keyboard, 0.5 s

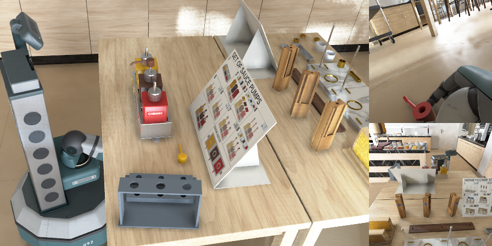R 331 1707 1284, 68 50 54, 62 0 -78, 13, tips 15 28 124, 16 67 125, 6 44 70. Base. Camera 1723, 4 64 77, 100 -7 0

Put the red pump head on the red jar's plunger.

> r11 x13 thumb -1 -8 2 index -2 9 3 middle 0 0 -5
